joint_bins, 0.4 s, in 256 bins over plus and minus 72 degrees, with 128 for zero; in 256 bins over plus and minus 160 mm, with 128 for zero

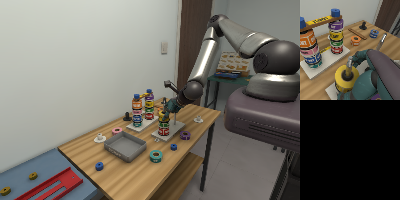R joints 41 69 44 134 30 -75 5, 457 -14 928, 44 25 -86, 50 -86 0, 69, tips 15 5 124, 24 88 125, 6 88 125, -10 40 66, -21 39 59. Torso joints 815. Base. Camera 61 599 1283, 59 -73 -35, -78 -63 0

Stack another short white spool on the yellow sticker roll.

135 123 126 136 123 130 129 184 128 128 128 128 128 128 128 128 128 128 128 128 128 128 128 128 128 128 128
